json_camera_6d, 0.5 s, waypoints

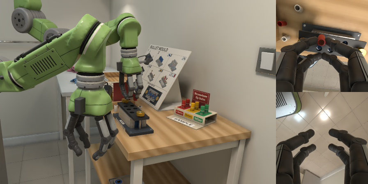R -109 132 534, -4 96 26, 94 13 -31, 28, tips 18 -22 147, 18 22 147, -18 22 147, -18 -22 147. L -26 13 868, 4 95 31, 51 25 -82, 10, tips 18 11 146, 18 -15 146, -18 -6 144, -18 5 144. Base. Camera 346, 4 -96 -26
{"right": {"position": [-0.109, 0.132, 0.534], "rotation": [0.328, -0.234, 0.915, 0.944, 0.125, -0.306], "gripper": 0.028, "thumb": [0.018, -0.022, 0.147], "index": [0.018, 0.022, 0.147], "middle": [-0.018, 0.022, 0.147], "ring": [-0.018, -0.022, 0.147]}, "left": {"position": [-0.026, 0.013, 0.868], "rotation": [0.857, -0.194, 0.477, 0.514, 0.250, -0.821], "gripper": 0.010, "thumb": [0.018, 0.011, 0.146], "index": [0.018, -0.015, 0.146], "middle": [-0.018, -0.006, 0.144], "ring": [-0.018, 0.005, 0.144]}, "base": [0.000, 0.000, 0.000]}

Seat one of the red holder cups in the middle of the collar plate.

{"right": {"position": [-0.109, 0.132, 0.534], "rotation": [0.328, -0.234, 0.915, 0.944, 0.125, -0.306], "gripper": 0.028, "thumb": [0.018, -0.022, 0.147], "index": [0.018, 0.022, 0.146], "middle": [-0.018, 0.023, 0.147], "ring": [-0.018, -0.022, 0.147]}, "left": {"position": [-0.051, 0.039, 0.830], "rotation": [0.872, -0.208, 0.443, 0.485, 0.251, -0.838], "gripper": 0.000, "thumb": [0.018, 0.000, 0.141], "index": [0.018, 0.003, 0.138], "middle": [-0.018, 0.006, 0.138], "ring": [-0.018, -0.007, 0.138]}, "base": [0.000, 0.000, 0.000]}
